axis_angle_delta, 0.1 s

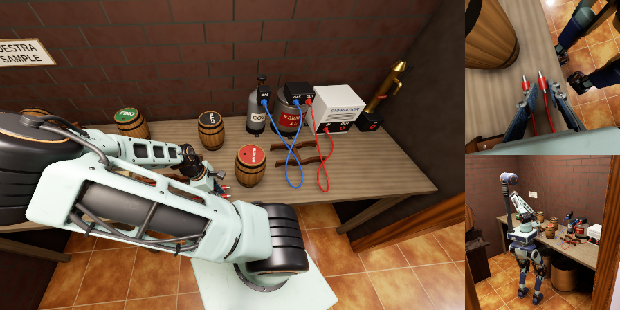R 306 3 24, -14 -34 -93, -93 37 0, 28. Base. Head -26 52. Camera -13 102 701, 56 -27 -78, -44 -90 0

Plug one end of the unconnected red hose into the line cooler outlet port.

position: -0.1 0.0 -0.2; rotation: 0.44 0.90 0.00 0.5; gripper: 1.8
base: 0.0 0.0 0.0
head: 0.1 0.0
